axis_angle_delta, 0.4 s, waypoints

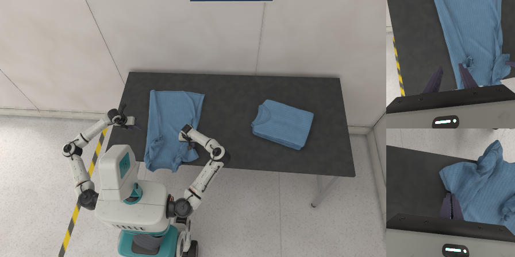R 540 -199 843, 14 0 -99, 0 100 0, 4. L 576 158 971, 26 -18 -95, -1 -98 18, 51. Base. Camera -326 -461 2553, 50 14 -86, 11 -99 -9

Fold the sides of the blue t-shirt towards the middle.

right position: 0.3 2.7 4.6; rotation: 1.00 -0.03 0.04 1.3; gripper: 0.5
left position: 0.0 0.0 0.0; rotation: 0.37 0.12 0.92 0.1
base: 0.0 0.0 0.0
